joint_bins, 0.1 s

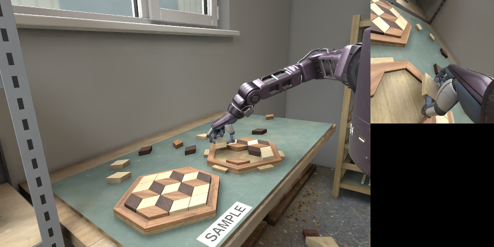R joints 103 87 -122 117 61 -40 34, 434 -335 54, 0 0 -100, 99 17 0, 21, tips 14 16 90, 14 62 92, 5 37 53, -9 34 48, -18 34 44. Torso joints 589. Base. Camera 250 470 359, 35 -90 -26, -93 -35 -5

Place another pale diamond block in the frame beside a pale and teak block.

128 128 128 128 127 128 129 17 128 128 128 128 128 128 128 128 128 128 128 128 128 128 128 128 128 128 128
